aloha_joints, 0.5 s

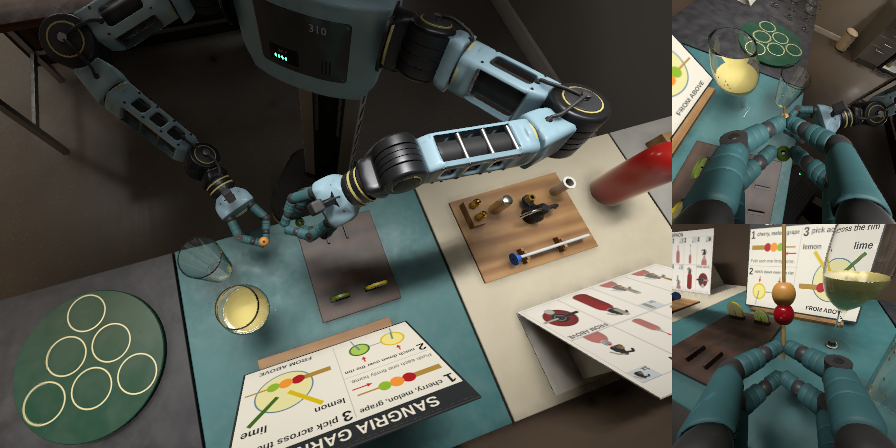R joints 81 43 -115 114 -39 -17 -154, 480 35 88, 48 82 -31, 86 -50 -1, 0, tips 19 -6 130, 19 6 130, -19 2 128, -19 -8 129. L joints 113 72 -102 129 -79 47 -68, 461 121 247, 42 -60 -68, -62 -73 27, 0, tips 19 8 131, 19 -4 131, -19 -15 131, -19 13 131. Torso joints 727. Camera 620 229 795, -32 -7 -95, -34 94 5
[1.970, 1.265, -1.773, 2.245, -1.376, 0.814, -1.185, 0.00, 0.019, 0.008, 0.131, 0.019, -0.004, 0.131, -0.019, -0.015, 0.131, -0.019, 0.013, 0.131, 1.422, 0.755, -2.000, 1.995, -0.681, -0.298, -2.691, 0.00, 0.019, -0.006, 0.130, 0.019, 0.006, 0.130, -0.019, 0.002, 0.128, -0.019, -0.008, 0.129, 0.727]

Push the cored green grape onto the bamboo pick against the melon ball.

[1.968, 1.265, -1.768, 2.242, -1.365, 0.812, -1.188, 0.00, 0.019, 0.006, 0.130, 0.019, 0.000, 0.129, -0.019, -0.009, 0.129, -0.019, 0.008, 0.129, 1.422, 0.756, -2.000, 1.995, -0.682, -0.298, -2.691, 0.00, 0.019, 0.019, 0.114, 0.019, -0.032, 0.097, -0.019, -0.030, 0.101, -0.019, 0.026, 0.103, 0.727]
